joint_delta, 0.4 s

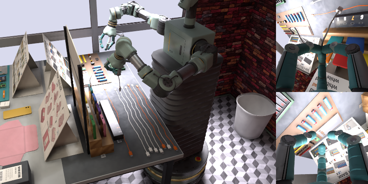R joints 99 87 -85 130 117 -98 62, 399 -396 219, 36 7 -93, 91 19 37, 30, tips 0 -23 146, 19 11 146, -20 11 146. L joints 81 19 -55 94 -128 114 132, 518 -18 276, 4 -50 -87, -12 86 -50, 0, tips 0 7 133, 7 -4 133, -7 -4 133. Torso joints 372. Base. Camera 1067 1227 1116, -40 -70 -59, -88 48 3

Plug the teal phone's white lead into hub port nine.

R498451499526487493578499t500500500i500500500m500500500 L498569563459556501467500t500491493i489507491m512506491 B500500500
